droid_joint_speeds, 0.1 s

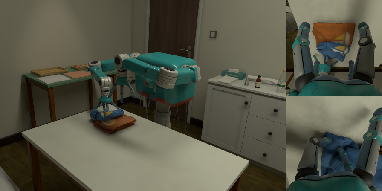R joints 71 47 -74 112 77 -84 2, 406 -154 17, 1 1 -100, 23 97 1, 22, tips 0 -17 123, 94 0 111, 0 18 123, -94 0 111. L joints 93 39 -63 98 -82 100 133, 435 83 204, 0 0 -100, 59 81 0, 126, tips 0 72 124, 73 0 123, 0 -73 123, -73 0 123. Torso joints 372. Base. Camera 1164 1118 655, -62 -71 -33, -76 64 3

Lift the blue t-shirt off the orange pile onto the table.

[-0.01, 0.02, 0.00, 0.02, 0.00, 0.00, 0.00, 0.89, 0.000, 0.019, 0.000, 0.000, 0.000, 0.000, 0.000, -0.013, -0.001, 0.000, 0.000, 0.000, 0.00, 0.00, 0.00, 0.00, 0.00, 0.00, 0.00, 0.00, 0.000, 0.000, 0.000, 0.000, 0.000, 0.000, 0.000, 0.000, 0.000, 0.000, 0.000, 0.000, 0.000, 0.000, 0.000, 0.00]
